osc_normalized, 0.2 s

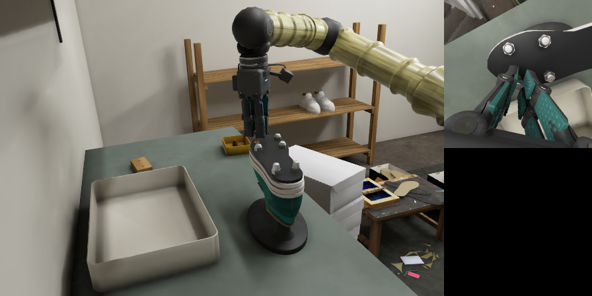R 591 -207 219, 0 -1 -100, 33 94 -1, 12. Base. Camera 581 648 517, 10 -92 -37, -99 -8 -7

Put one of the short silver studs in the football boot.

[0.002, 0.000, -0.029, 0.000, 0.000, 0.000, 0.83, 0.000, 0.000, 0.000]
